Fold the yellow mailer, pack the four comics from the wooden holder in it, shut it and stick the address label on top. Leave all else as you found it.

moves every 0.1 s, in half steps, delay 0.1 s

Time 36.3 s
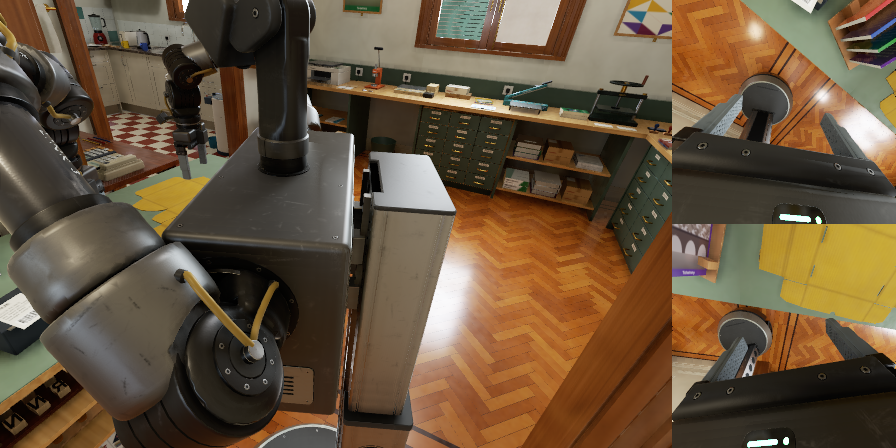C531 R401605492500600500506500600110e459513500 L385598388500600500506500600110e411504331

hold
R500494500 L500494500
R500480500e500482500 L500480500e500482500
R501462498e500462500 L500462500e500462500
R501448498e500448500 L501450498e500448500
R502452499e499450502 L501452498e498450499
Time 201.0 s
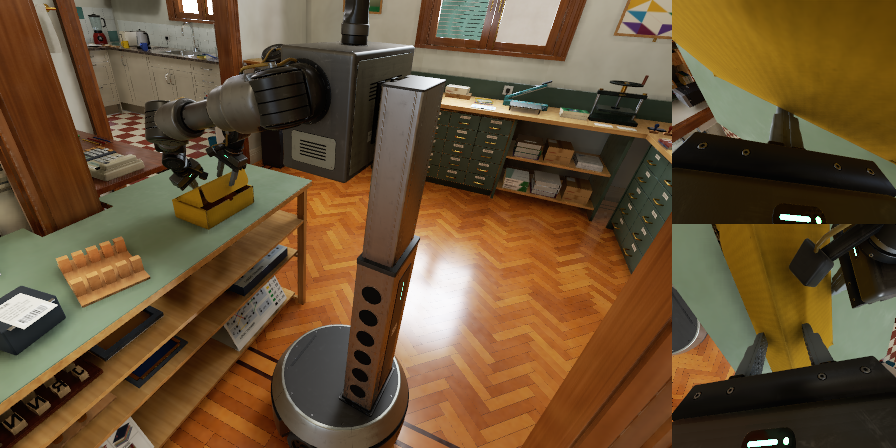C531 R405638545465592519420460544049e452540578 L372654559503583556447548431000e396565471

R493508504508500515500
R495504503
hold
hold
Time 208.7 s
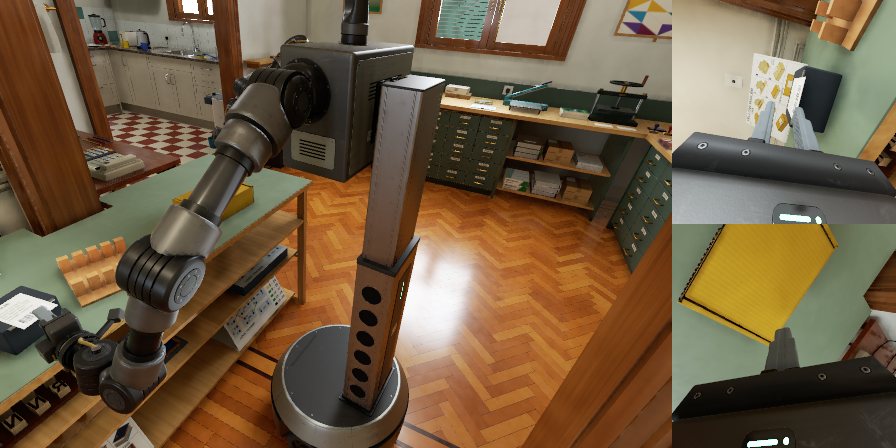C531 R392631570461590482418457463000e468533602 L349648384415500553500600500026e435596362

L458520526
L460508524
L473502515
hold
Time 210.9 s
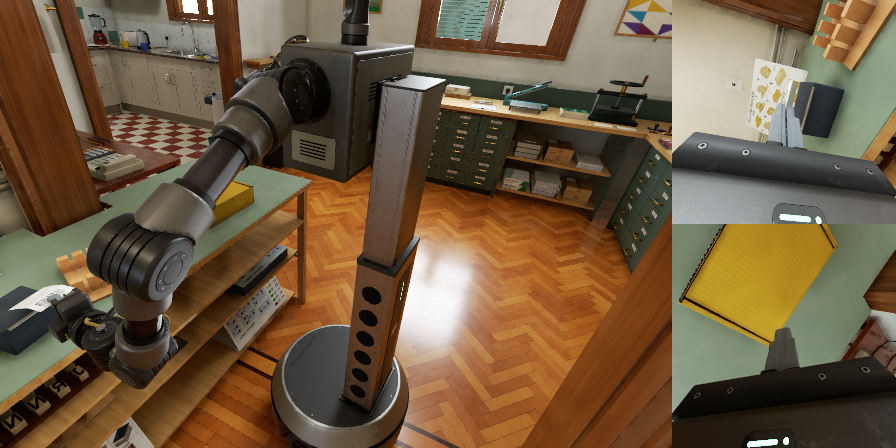C531 R393631570461590482418457463000e468533602 L359634391416506554506600498000e435572346

L519484611496504493500
L516490621496504491500
L516492621496506491500
L518492621496506491500
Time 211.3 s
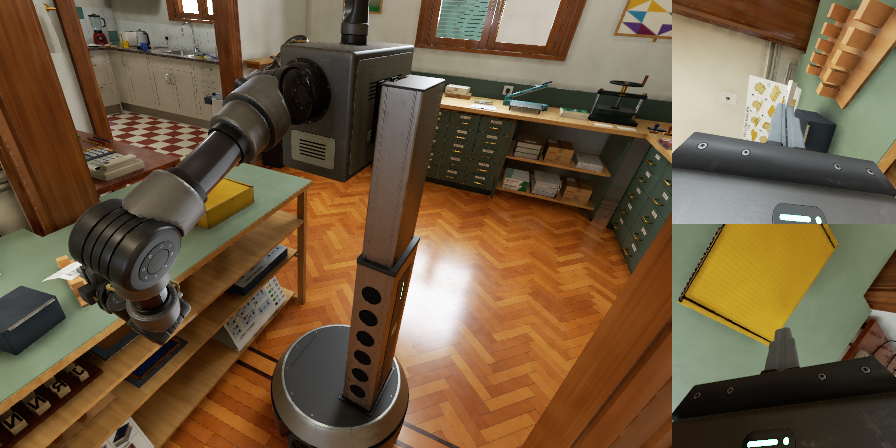C531 R392631570461590482418457463000e468533602 L362632412417512555512599495000e432570347

L517492619498506491500
L516492621498506491500
L516492621496504491500
L517492619496504491500
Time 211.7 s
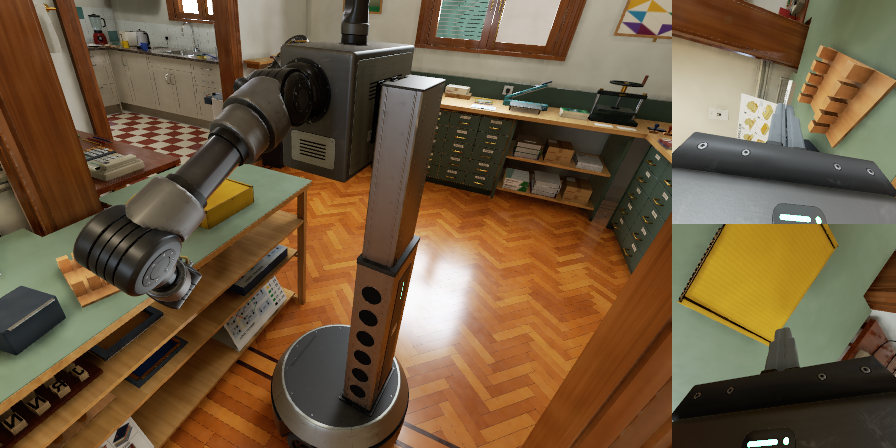C531 R392631570461590482418457463000e468533602 L365631434420518557517598493000e431576351

L519492619496504491500
L519494619496506491500
L519492619496506491500e483560553
L521492618496504491500e483564562
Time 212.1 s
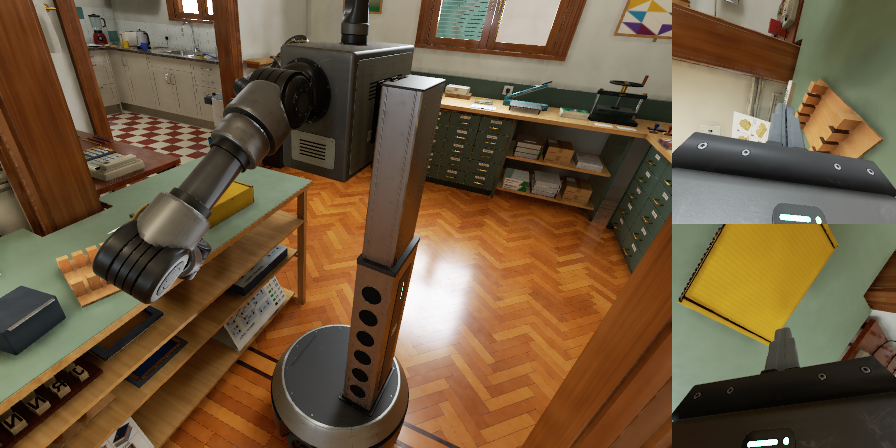C531 R393631570461590482418457463000e468533602 L368629456423524559522597490000e429587359

L526494617496504491500
L537496614496504491500
L546500610496504491500
L555500609496504491500
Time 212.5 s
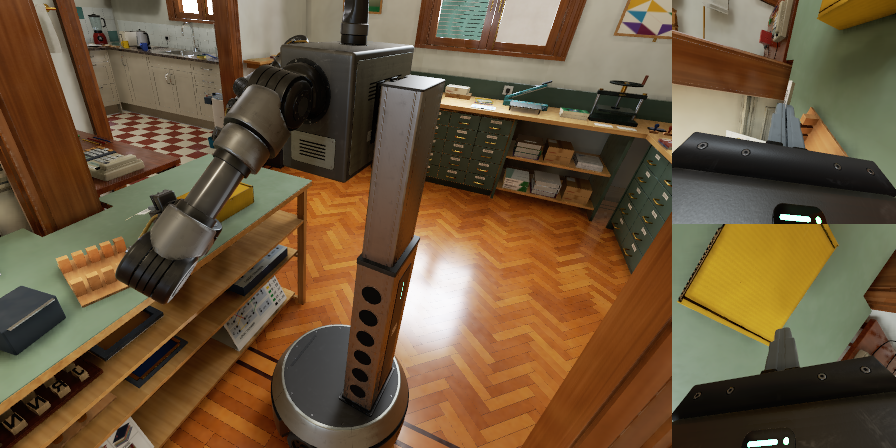C531 R392631570461590482418457463000e468533602 L375629478426530560528595487000e428601373

L556502607496504491500
L557502609496504491500e519570603
L559502608496504491500e523566610
L557502607496504491500e530562616
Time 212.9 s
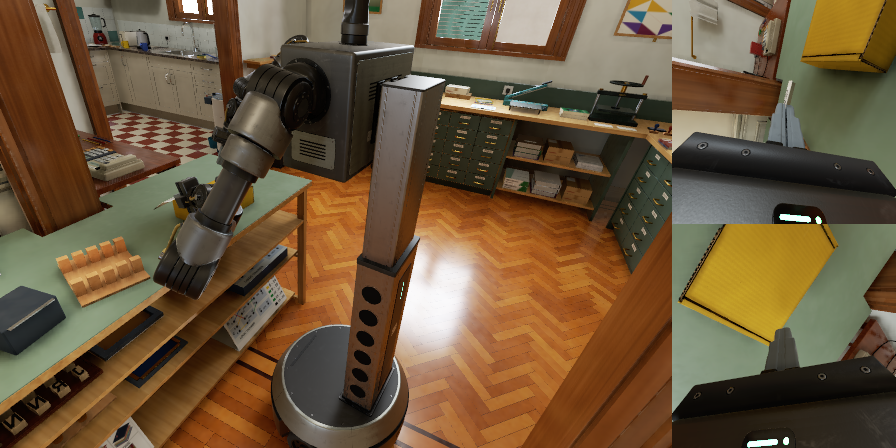C531 R392631570461590482418457463000e468533602 L385629498429536561533593484000e432615392

L557502607496504491500
L557502607496504491500
L558500605496504491500
L558502605496504491500
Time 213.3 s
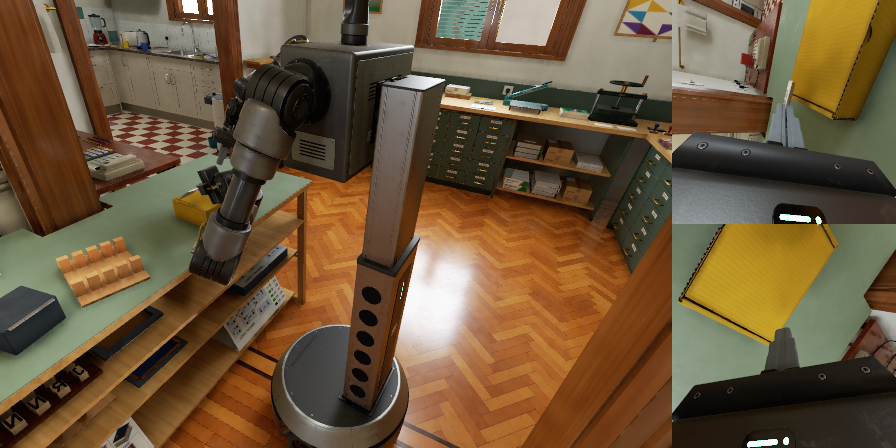C531 R392631570461590482418457463000e468533602 L396629518433541562538590481000e440625415

L558502605496504491500e544518624
L559502608496504491500e542508624
L555500602496504491500e539500615
L540500573e529496583
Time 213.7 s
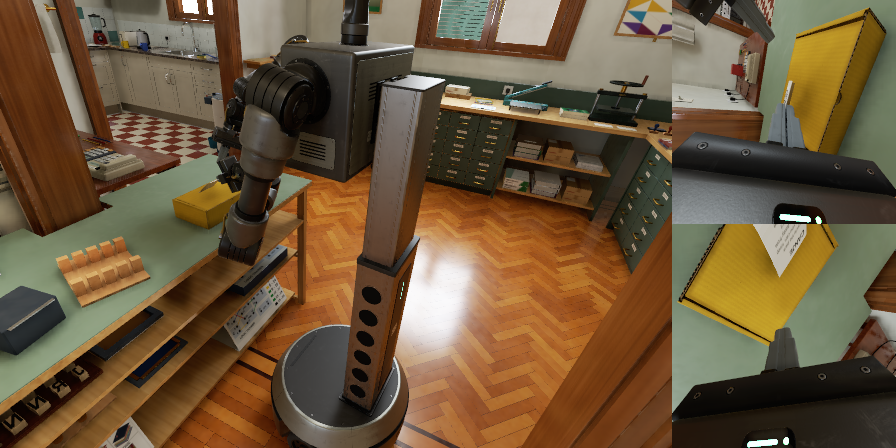C531 R392631570461590482418457463000e468533602 L406630538437546562543588478000e448627437

L524500540
L509500513499500498500
hold
hold
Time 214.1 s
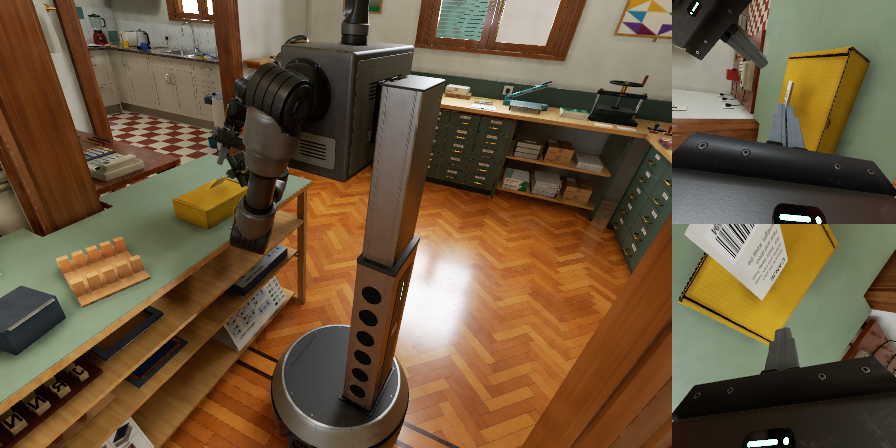C531 R392631570461590482418457463000e468533602 L409630543438548562544587476000e450626444

hold
hold
R486514469 L491528504
R470528436 L481552507
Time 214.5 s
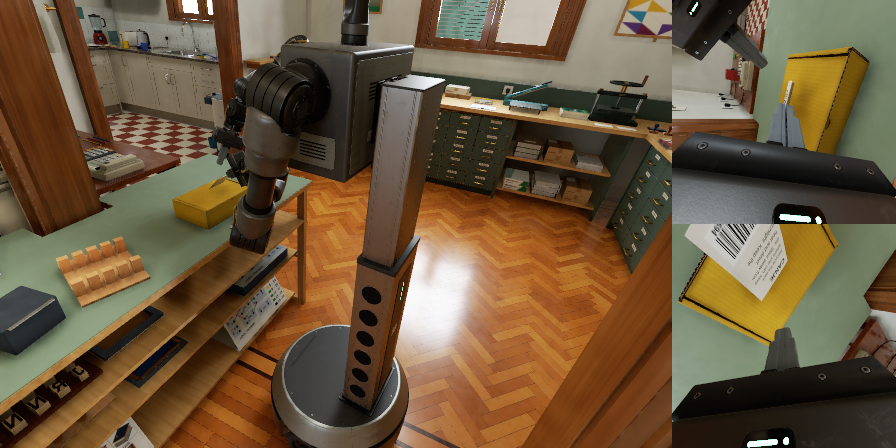C531 R392632570461590482418457463000e468534601 L409631544438548562544587476000e450626443

R457540407501498498500 L478568506
R456540411e449536428 L478560504
R473526441e464522449 L484550504
R490516475e482512474 L492540506
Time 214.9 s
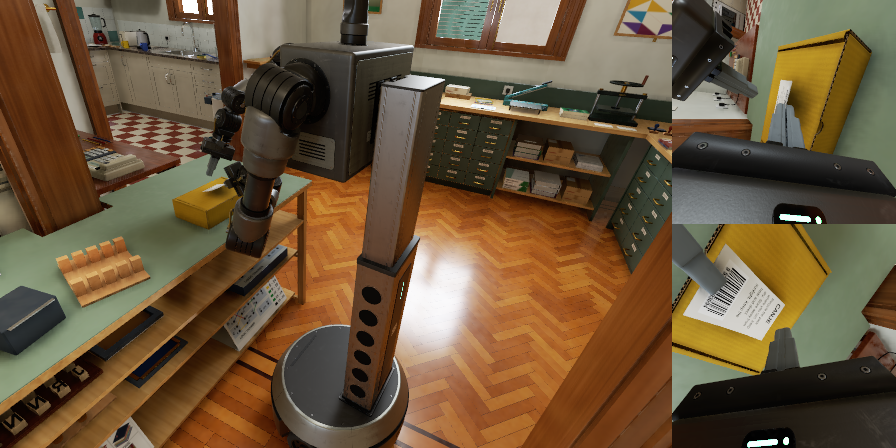C531 R384639554462591482418458462000e458541589 L405642545438549562544586476000e449627440

R502534499e496526491 L498526506
R506564502e499548489
R504570499
R499552498 L498502499500500500518
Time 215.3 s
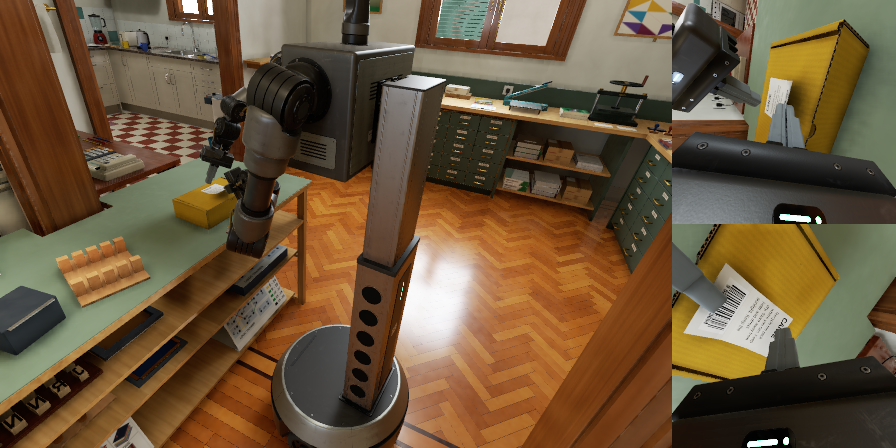C531 R385648553462591482418458462000e458547587 L405646546438549562544586476000e449627439

R500526500
R502510501
hold
L502498499
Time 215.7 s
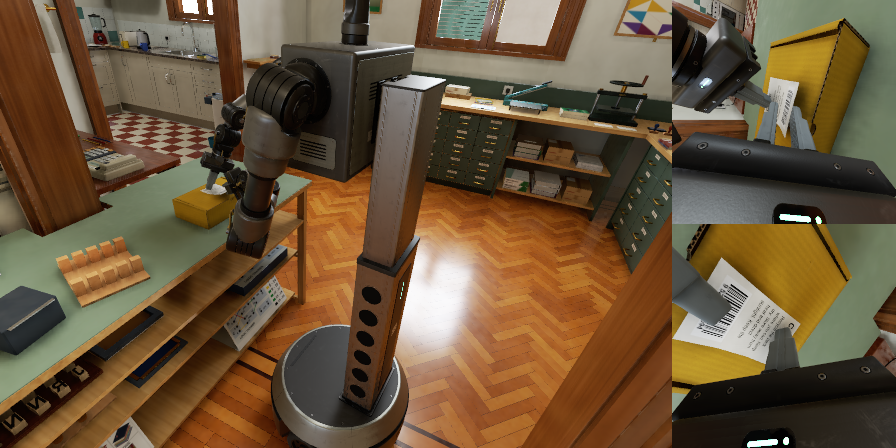C531 R385650553461590482418457462000e458550586 L405646546438548562544587476018e449627439

L527484487
L554466471
L570446463
R502506499 L561436461
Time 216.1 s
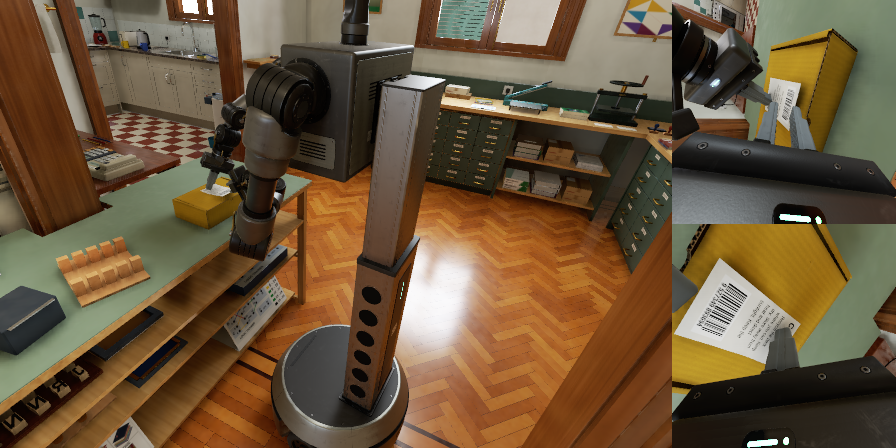C531 R385650553461590482418457462000e458550586 L412640541438548562544587476018e453628438

R502494499 L524440442
R509484496 L483450419500500500500
R538480482e515492529 L454458398
R562486463 L448458394
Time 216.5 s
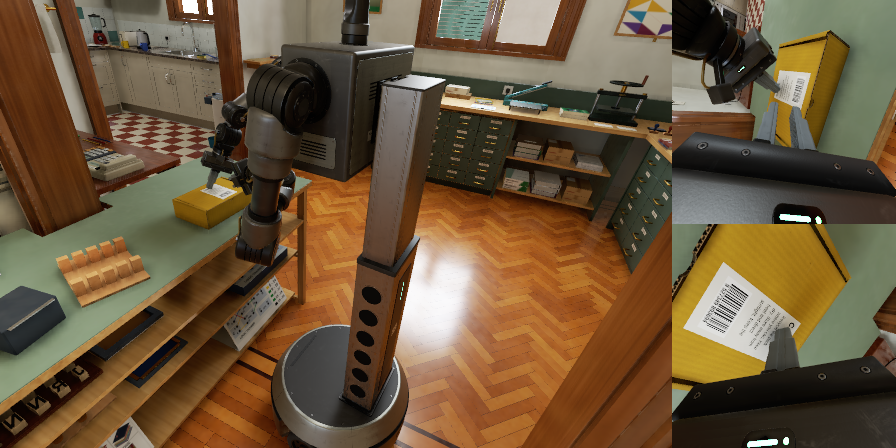C531 R387648553461590482418457462000e459548588 L413630528439549562544586476018e454629430

R557506466 L450460395e450488411
R529522485 L454460398e443480405
R506526500 L451460399e433468396
L452462404e429456391
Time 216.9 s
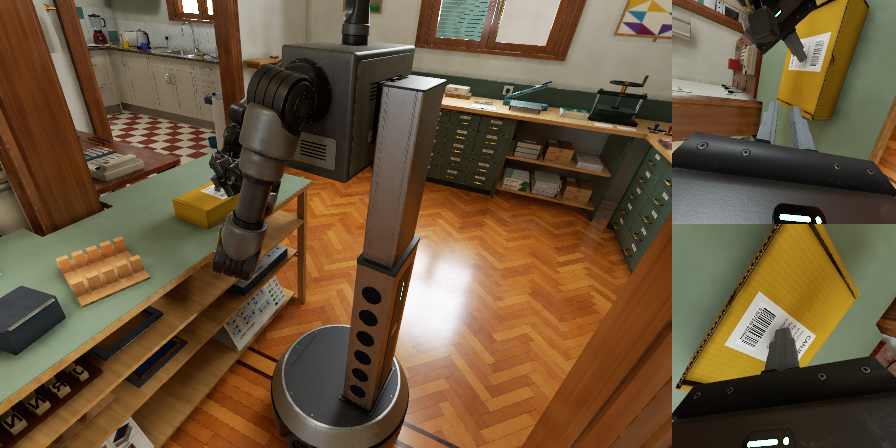C531 R395650548461590482418457462000e461550591 L404623508439548562544587476018e444626412

R498492499 L466474435
R505480497 L484490469
R534478482
R564488470 L501500502
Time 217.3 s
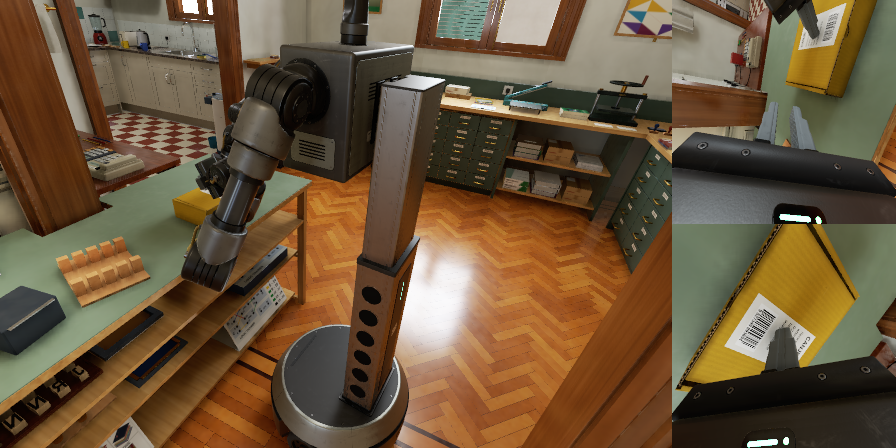C531 R396648547461591482418458462000e462548593 L400619500439548562544587476018e437620402

R558508470
R527522485
R504524495
R499516498
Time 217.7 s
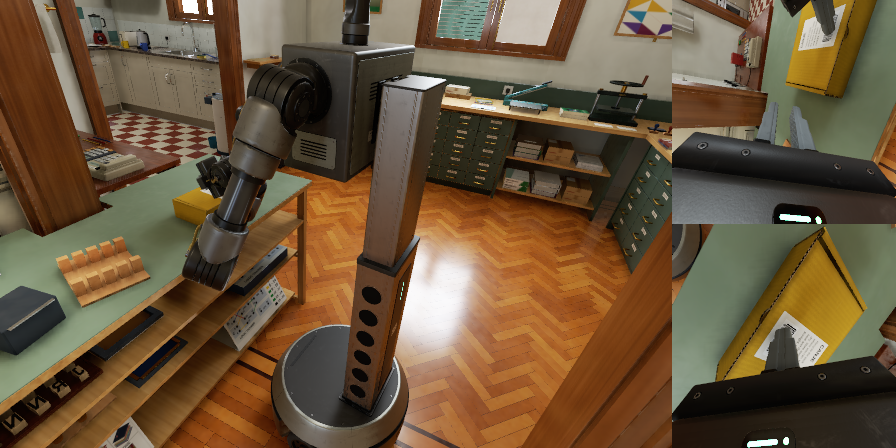C531 R404651544461591482418457462000e463551594 L400619500439548562544587476018e437621402

hold
hold
hold
hold
R501470504
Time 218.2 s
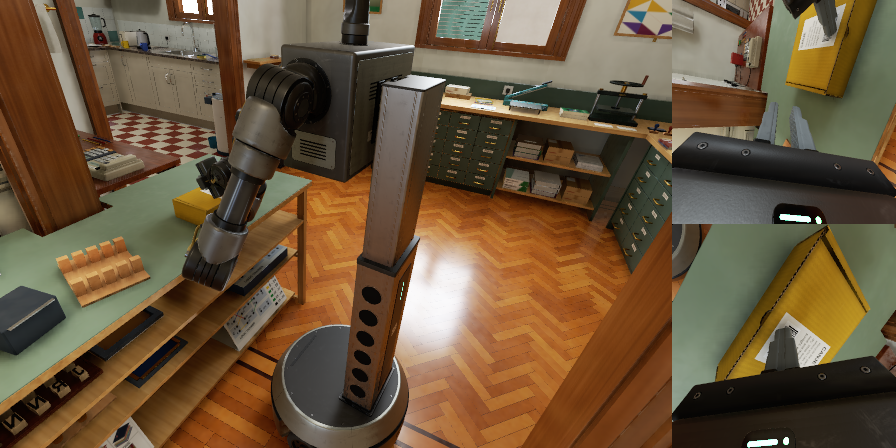C531 R403651544461590482418457462000e463551594 L400619500438548562544587476018e437621402

R504438509500500500510e504448516
R510418524500500500509e513428528
R523426537500500500517
R532440557
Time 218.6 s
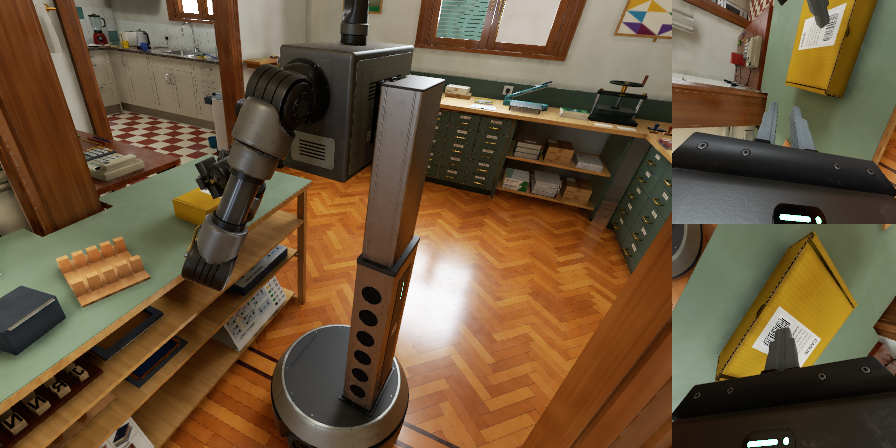C531 R405640546461590482418457462009e466540599 L400619500439548562544587476018e437621402

R537450570500500500520
R541456578
R542458580500500500510
R543458578e568460554
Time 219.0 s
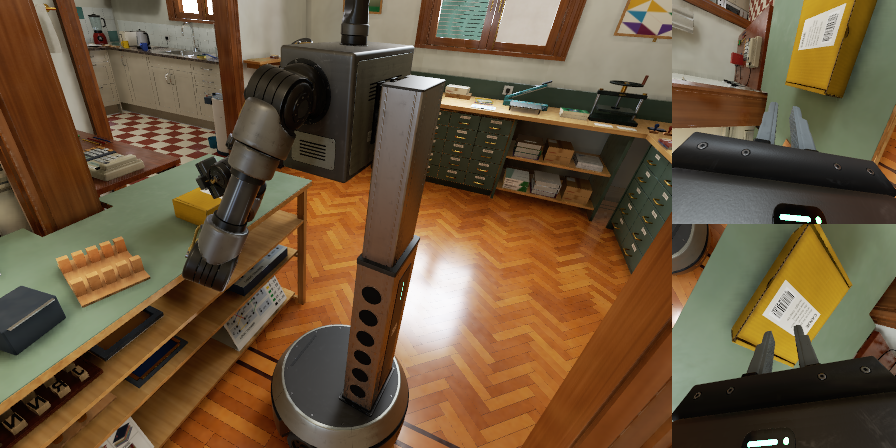C531 R412631559461590482418457462035e477533610 L400619500439548562544587476018e437621402

R541462576
R531472554
R516484531
R505494512
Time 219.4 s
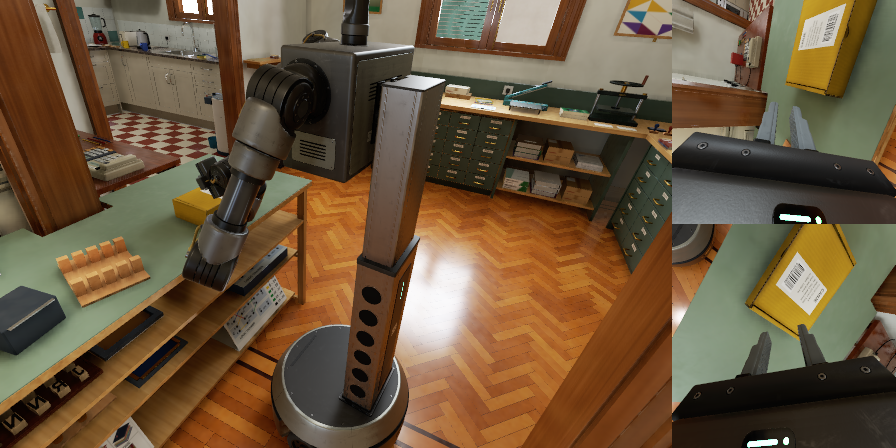C531 R419624571461590482418457462038e487528617 L400619500439548562544587476018e437621402

hold
hold
hold
hold
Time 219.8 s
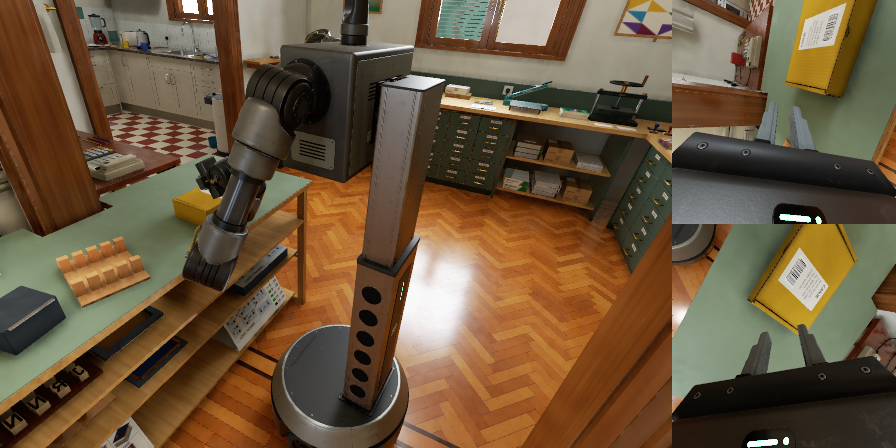C531 R419624572461590482418457462038e487528618 L400619500439548562544587476018e437621402

hold
hold
hold
hold
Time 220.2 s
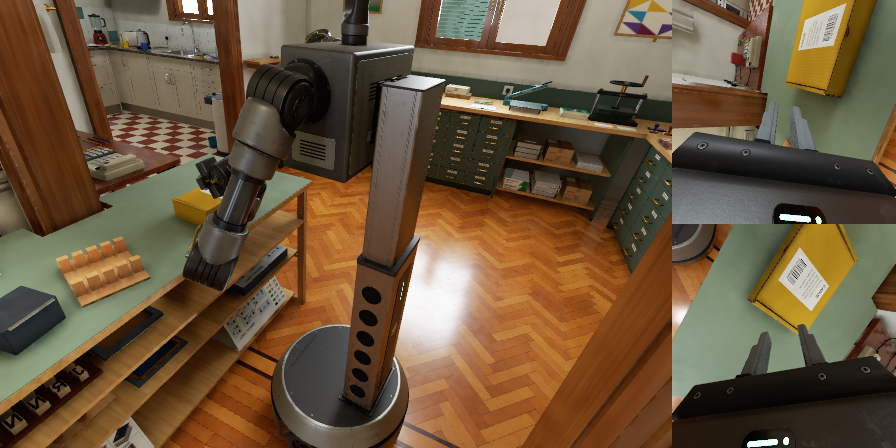C531 R419624572461590482418457462038e487528617 L400619500439548562544587476018e437621402

hold
hold
hold
hold
